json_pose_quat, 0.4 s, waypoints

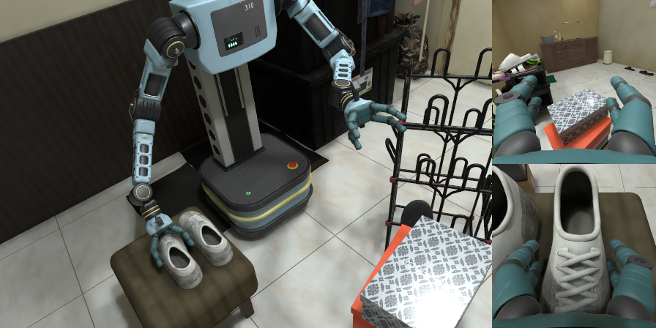R 293 -510 352, 68 1 -74, 2 -100 1, 102, tips 19 -59 131, 19 59 131, -19 59 131, -19 -59 131. L 641 29 707, 93 -36 -2, -36 -92 -12, 105, tips 19 60 131, 19 -61 131, -19 -61 131, -19 60 131. Camera 1122 -607 1260, -70 36 -62, 56 81 -17
{"right": {"position": [0.293, -0.510, 0.352], "rotation": [0.002, 0.932, 0.011, 0.363], "gripper": 0.102, "thumb": [0.019, -0.059, 0.131], "index": [0.019, 0.059, 0.131], "middle": [-0.019, 0.059, 0.131], "ring": [-0.019, -0.059, 0.131]}, "left": {"position": [0.641, 0.029, 0.707], "rotation": [0.086, 0.691, -0.176, 0.696], "gripper": 0.105, "thumb": [0.019, 0.060, 0.131], "index": [0.019, -0.061, 0.131], "middle": [-0.019, -0.061, 0.131], "ring": [-0.019, 0.060, 0.131]}}

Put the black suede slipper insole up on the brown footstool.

{"right": {"position": [0.270, -0.508, 0.435], "rotation": [-0.012, 0.932, 0.010, 0.362]}, "left": {"thumb": [0.019, 0.061, 0.131]}}
